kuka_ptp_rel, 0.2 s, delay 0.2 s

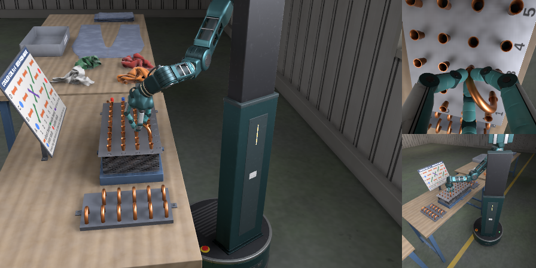R joints -116 44 54 -51 -89 -105, -49 536 167, 19 9 -98, -79 -58 -20, 7, tips 0 -11 152, 10 6 152, -11 6 152. Torso joints 821. Base. Camera -1284 1243 869, 68 -57 -46, -62 -78 3

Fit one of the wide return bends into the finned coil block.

GRIP(9.1)
SET_thumb({thumb_x 0.0, thumb_y -3.1, thumb_z 1.1})
SET_index({index_x 4.1, index_y 2.1, index_z 2.0})
SET_middle({middle_x -4.2, middle_y 3.1, middle_z 2.1})
